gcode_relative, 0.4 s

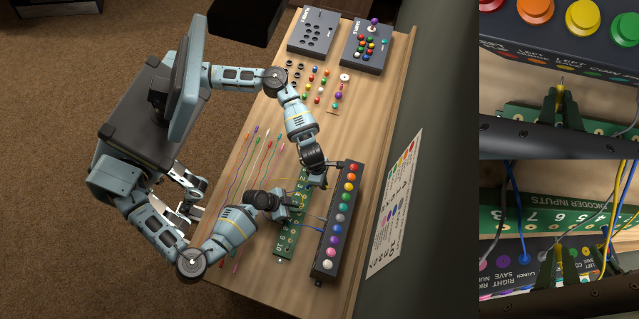R 614 -23 78, 69 37 -62, -47 88 0, 10. L 681 112 64, 38 1 -92, 0 -100 -1, 11. Base. Camera 612 -593 1396, -18 45 -87, 93 36 -1

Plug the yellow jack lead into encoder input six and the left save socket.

T1 G91 G1 X2.1 Y0.2 Z-8.4 A0.0 B0.0 C0.0 S0.0
T2 G91 G1 X1.7 Y-0.1 Z-0.2 A0.0 B0.0 C0.0 S0.5
